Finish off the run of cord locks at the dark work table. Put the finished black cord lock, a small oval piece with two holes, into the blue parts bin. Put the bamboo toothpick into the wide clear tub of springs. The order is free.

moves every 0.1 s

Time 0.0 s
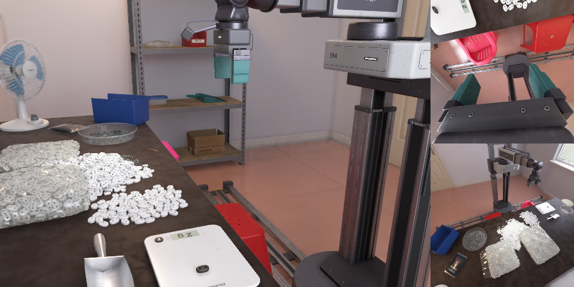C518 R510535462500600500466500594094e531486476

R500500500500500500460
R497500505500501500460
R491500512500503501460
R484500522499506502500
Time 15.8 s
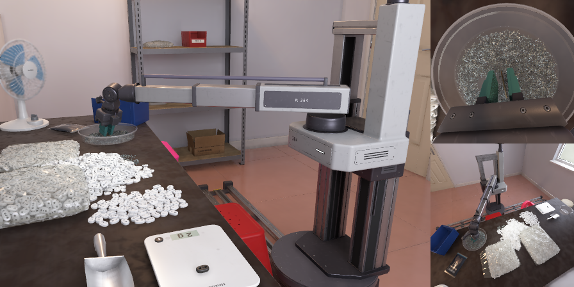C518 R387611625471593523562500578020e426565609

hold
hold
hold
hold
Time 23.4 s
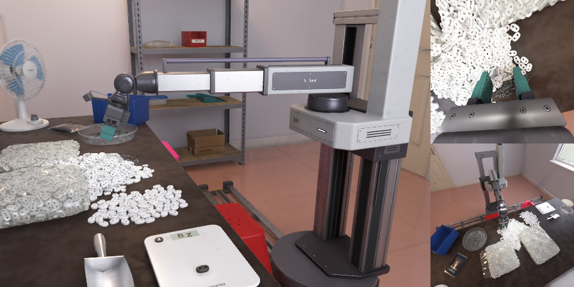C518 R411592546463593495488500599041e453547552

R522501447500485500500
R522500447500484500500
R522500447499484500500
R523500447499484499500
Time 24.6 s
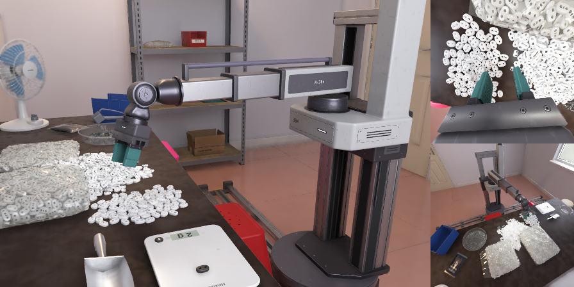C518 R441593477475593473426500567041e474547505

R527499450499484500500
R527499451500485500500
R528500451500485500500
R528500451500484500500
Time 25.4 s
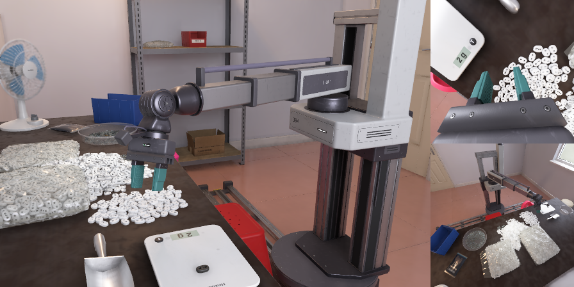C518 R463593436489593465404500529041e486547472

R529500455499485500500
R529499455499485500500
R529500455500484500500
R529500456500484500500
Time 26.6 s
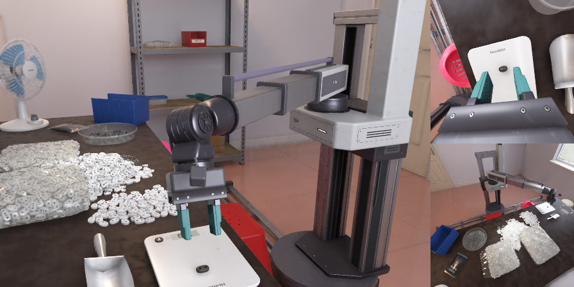C518 R494593387511593465405500470041e503547426

R507500491500497499500
R503500496500498500500
R501500498
hold
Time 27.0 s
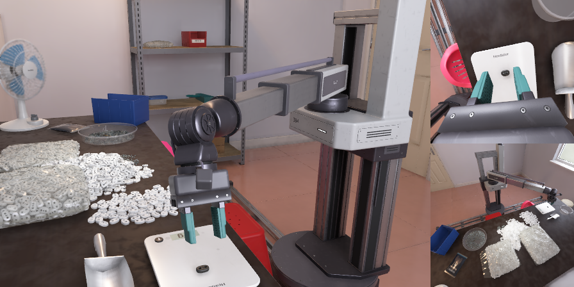C518 R496593385512593465405500468041e504547423

hold
hold
hold
hold
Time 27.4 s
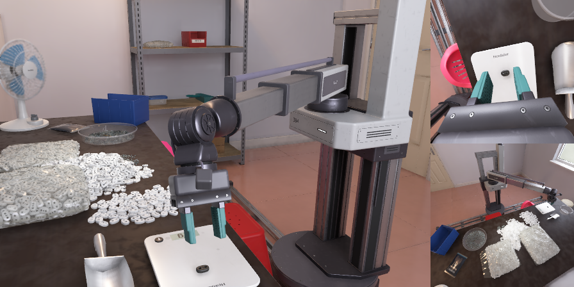C518 R496593385512593465405500468041e504547423

hold
hold
R500502500
R500509500e500509500
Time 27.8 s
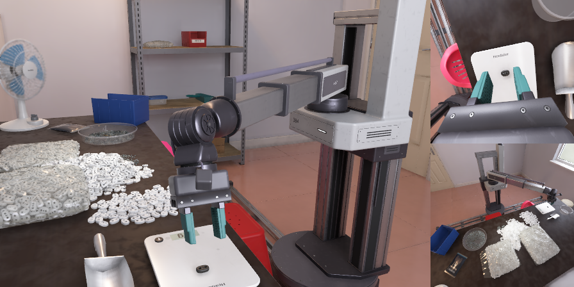C518 R496593385512593465405500468041e504547423

R500518500e500517500
R500524500e500522500
R500525500e500524500
R500522500e500522500
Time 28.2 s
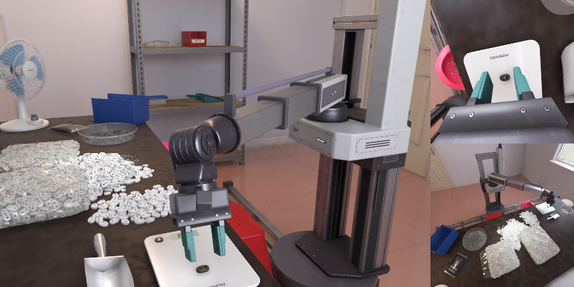C518 R496602385512593465405500468041e504556423

R500515500e500515500
hold
hold
hold
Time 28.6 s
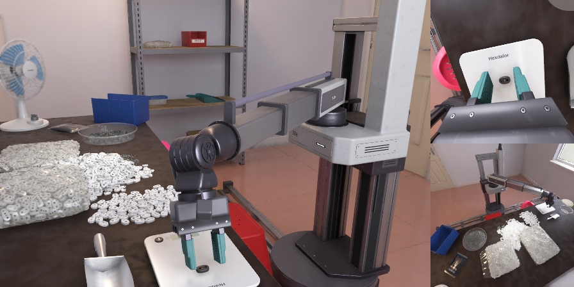C518 R496605385512593465405500468041e504560423

hold
hold
hold
hold
hold
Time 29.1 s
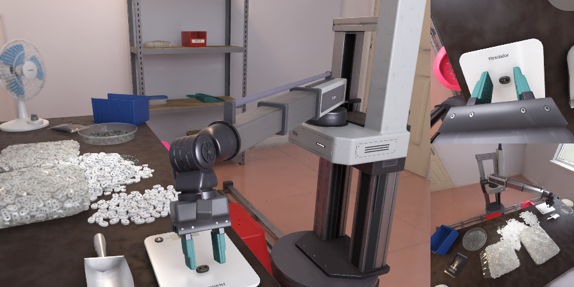C518 R496605385512593465405500468041e504560423

hold
hold
hold
R500500500500497500500
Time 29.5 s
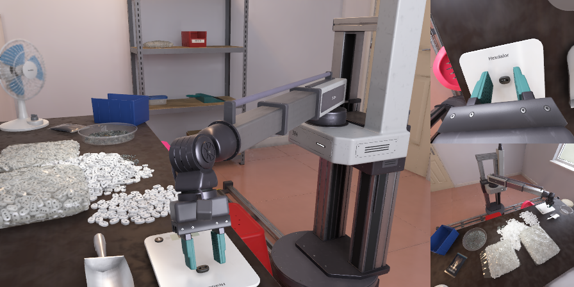C518 R496605385512593465405500468041e504560423

R501500500500494500500
R501500500500491500500
R501500500500489500500
R501500501500487500500
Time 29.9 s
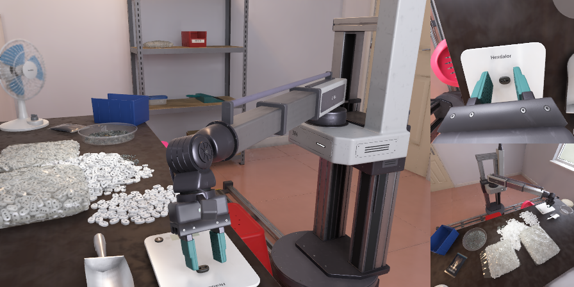C518 R496605385516593467410500457041e502560423

R501500501500485500500
R500500501500486500500
R500500501500488500500
R500500502500490500500
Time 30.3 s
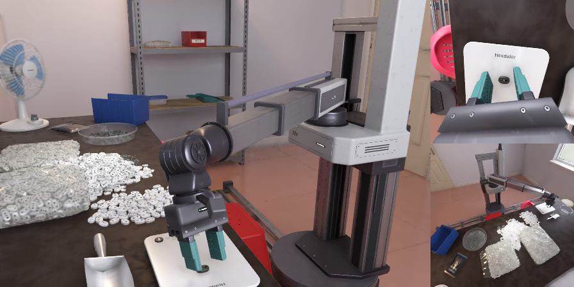C518 R496605386522593470420500440041e500560421

R500500501500491500500
R500500501500494500500
R500500501500496500500
hold
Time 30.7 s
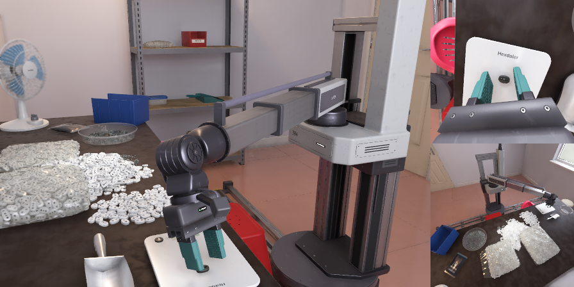C518 R496605387525593472426500433041e498560421

hold
hold
hold
hold
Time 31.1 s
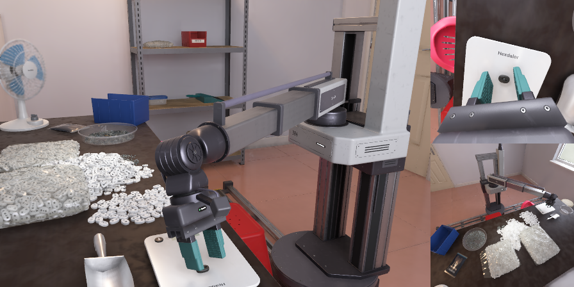C518 R496605387525593473426500432041e498560421

hold
hold
hold
hold
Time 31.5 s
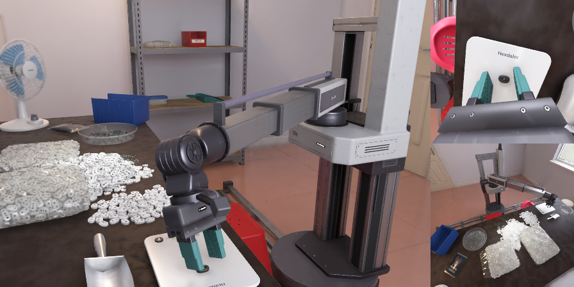C518 R496605387525593473426500432041e498560421

hold
R500503500
R500507500e500507500
R500510500e500510500
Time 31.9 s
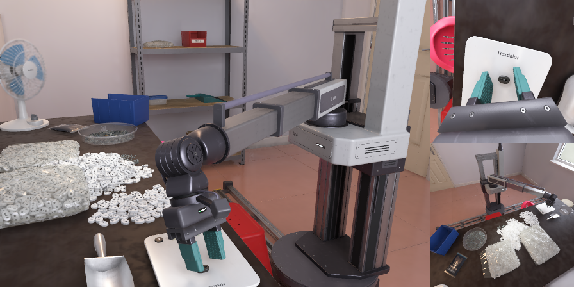C518 R496606387525593473426500432041e498561421

R500508500e500508500
hold
hold
hold
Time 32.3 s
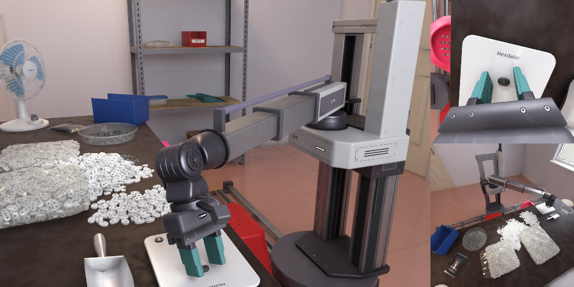C518 R496608387525593473426500432041e498563421

hold
R500500500500500500460
R500500500500500500460
R500500500500500500460
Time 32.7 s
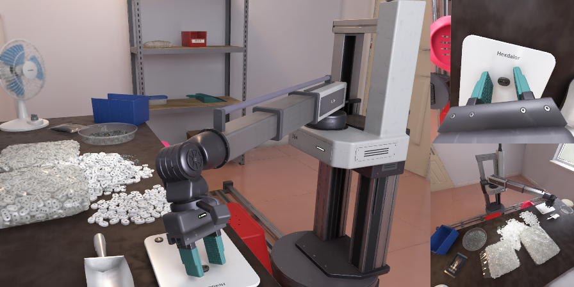C518 R496608387525593473426500432041e498563421

hold
R500500500500500500462
hold
hold
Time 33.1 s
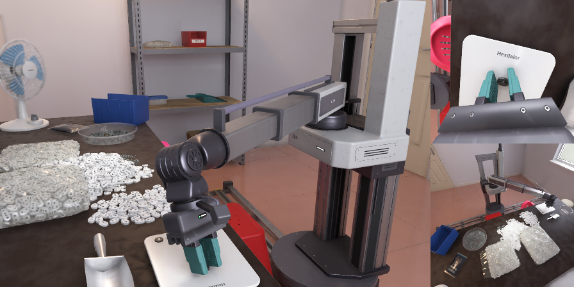C518 R496608387525593473426500432022e498563421

hold
hold
hold
R500499500
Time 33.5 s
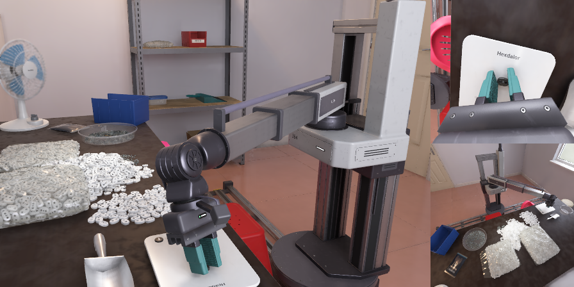C518 R496608387525593473426500432022e498563421

R500495500e500495499
R500488500e500488499
R500481500e500481500
R500475500e499478500
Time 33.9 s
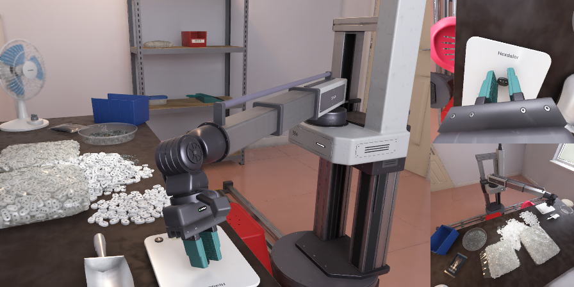C518 R496605387525593473426500432022e498559421

R500470500e498477502
R500470500e498477501
R500470500e499477501
R500471500e499477500
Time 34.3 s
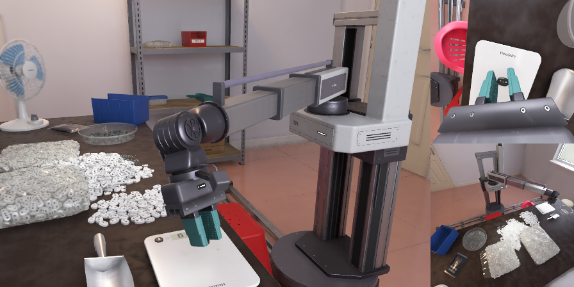C518 R496593387526592471426500432022e498548421

R500471500e499477500
R500472500e500477500
R500472499e500477499
R500471499e500477500
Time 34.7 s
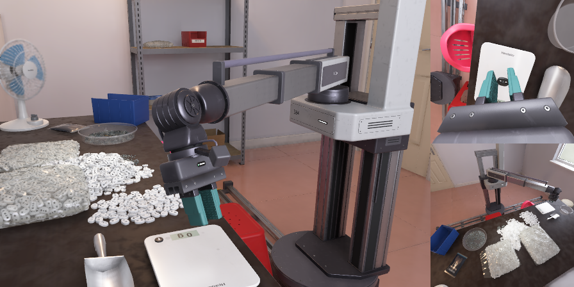C518 R496583387526592472426500432022e498538421

R500474500e500477500
R500479501e502478499
R501487500e502487499
hold
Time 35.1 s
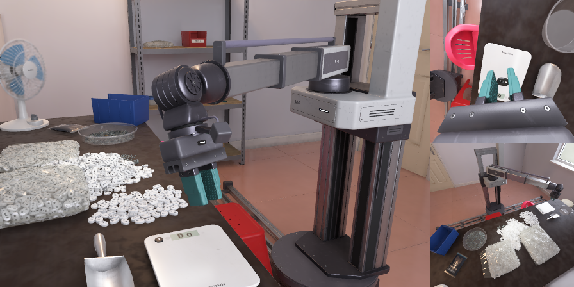C518 R496575387525593473426500432022e498530421

hold
hold
hold
hold
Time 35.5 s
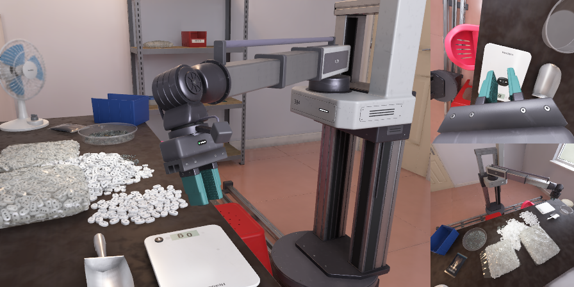C518 R496575387525593473426500432022e498530421

hold
hold
hold
hold
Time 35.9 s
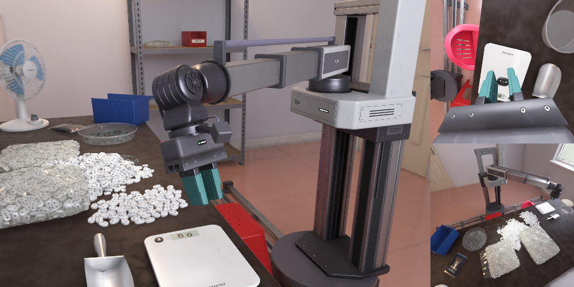C518 R496575387525593473426500432022e498530421

hold
hold
hold
hold
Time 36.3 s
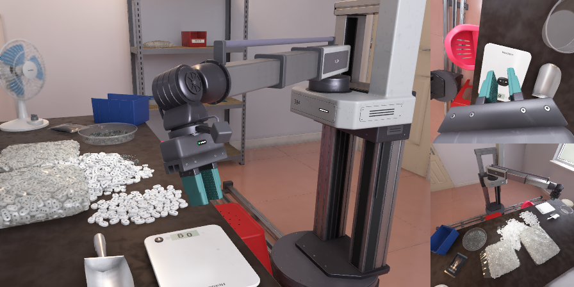C518 R496575387525593473426500432022e498530421

hold
hold
hold
hold
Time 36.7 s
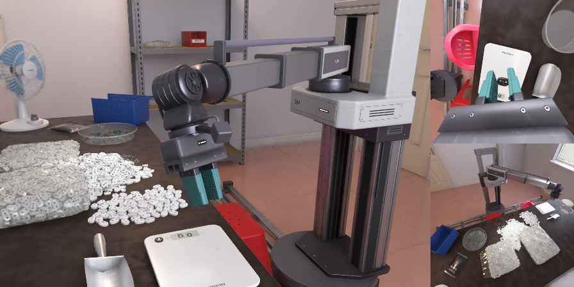C518 R496575387525593473426500432022e498530421

hold
hold
hold
hold
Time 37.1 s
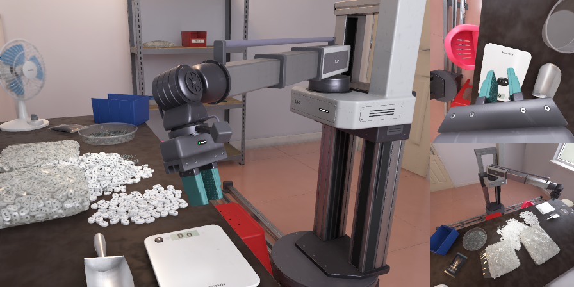C518 R496575387525593473426500432022e498530421

hold
hold
hold
hold
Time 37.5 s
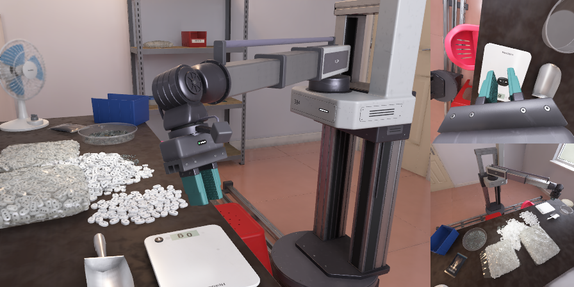C518 R496575387525593473426500432022e498530421

hold
hold
hold
hold
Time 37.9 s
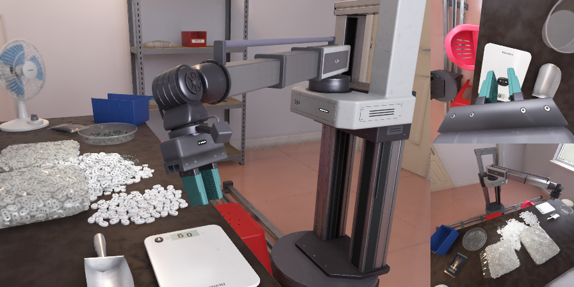C518 R496575387525593473426500432022e498530421

hold
hold
hold
hold
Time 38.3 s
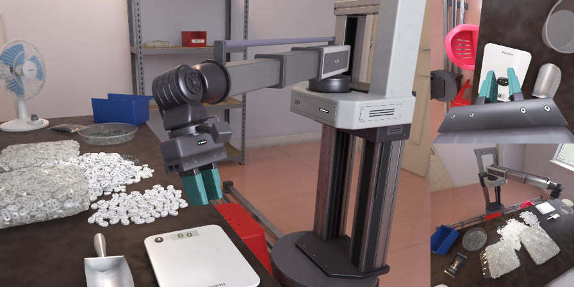C518 R496575387525593473426500432022e498530421

hold
hold
hold
hold
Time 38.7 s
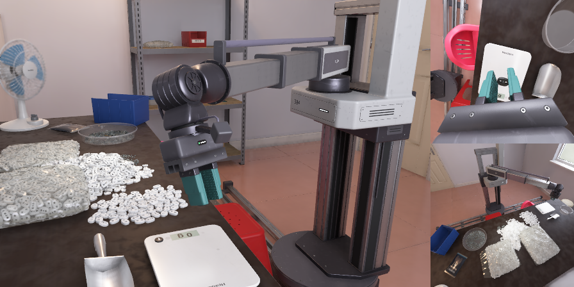C518 R496575387525593473426500432022e498530421

hold
B500499500
B500493500
B500482500
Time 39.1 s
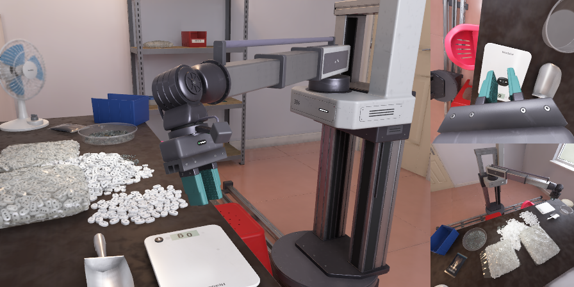C518 R496576387525593473426500432022e498530421

B500469500
B500458499
B500449499
B500442500
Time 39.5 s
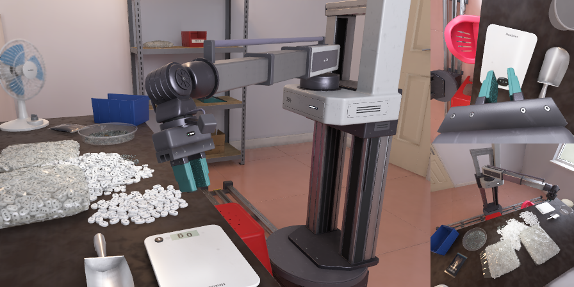C518 R490575403525593473426500433022e492530437

B500436500
B500434499
B500434499
B501437500
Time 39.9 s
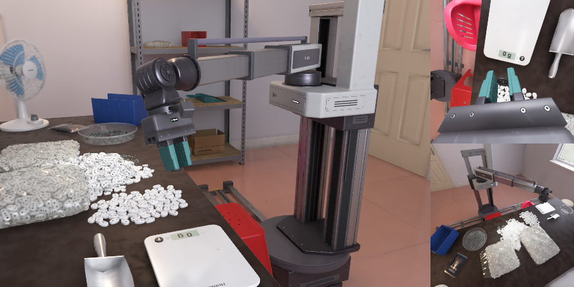C518 R482575426525593472426500433022e483530464

B501442500
B500449499
B500458499
R500501499 B500468500
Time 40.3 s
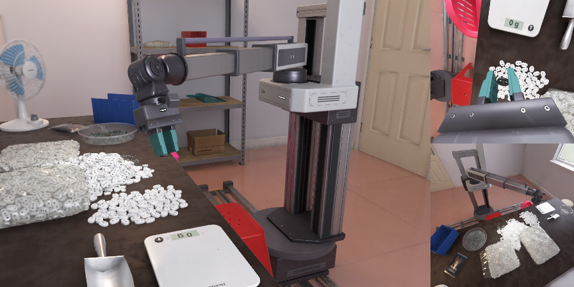C518 R472575451525593472426499433022e475530485

B500480500
hold
hold
hold
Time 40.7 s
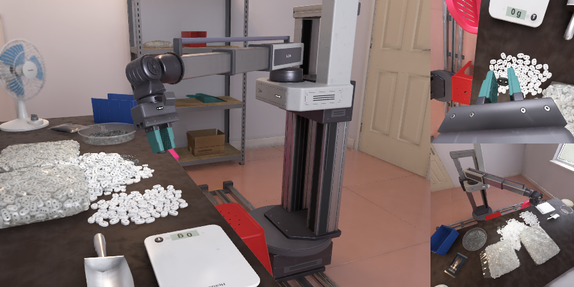C518 R471575456525593472426500433022e473530490

hold
hold
hold
hold
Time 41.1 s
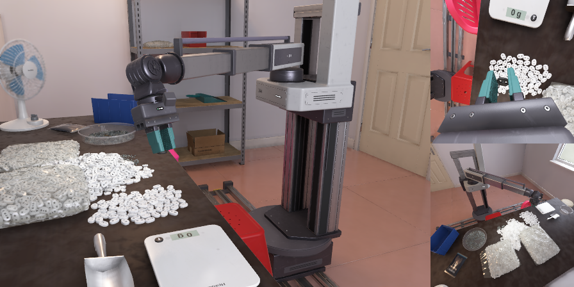C518 R471575456525593472426500433022e473530490

R496500508500503500500
R491500516500506500500
R486500525500509500500
R482500531500512500500
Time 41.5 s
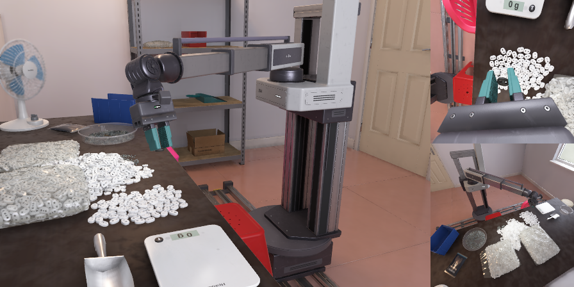C518 R467575462522593471421500439022e471530496

R479500538500514500500
R477500541500515500500
R476500543501515500500
R476501543501515500500
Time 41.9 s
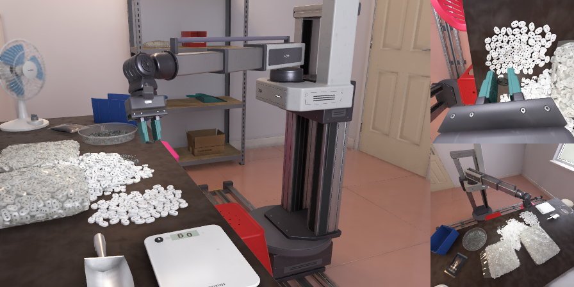C518 R458575478516593467410500457022e467530514

R476500544500516500500
R475500545500516500500
R475500545500516501500
R475501545501516501500
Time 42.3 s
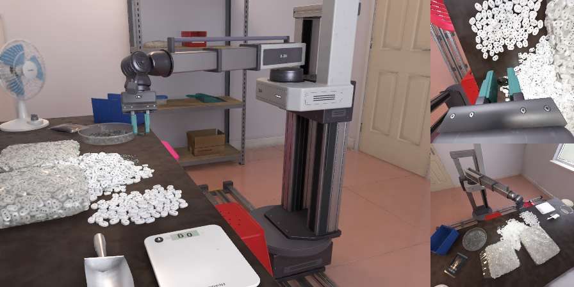C518 R449575497508593464402500479022e463530532

R476500546501515500500
R475500546500515500500
R474500547500516500500
R475500547501516500500
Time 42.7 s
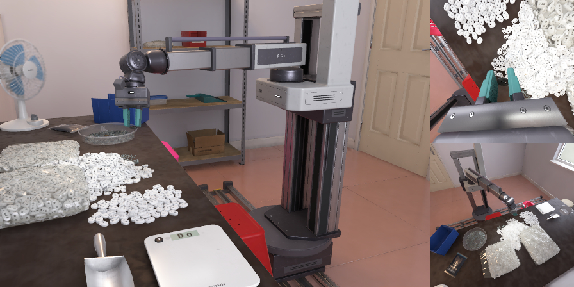C518 R439575517499593463400500501022e458530550

R475501548501515500500
R475500549501515500500
R475500549500516500500
R476500549500516500500
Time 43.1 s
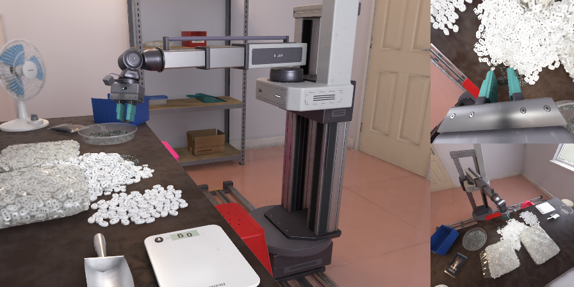C518 R428575538492593464403500524022e454530568

R476501550501516500500
R476500550501515500500
R476500551501516501500
R476500552500516501500
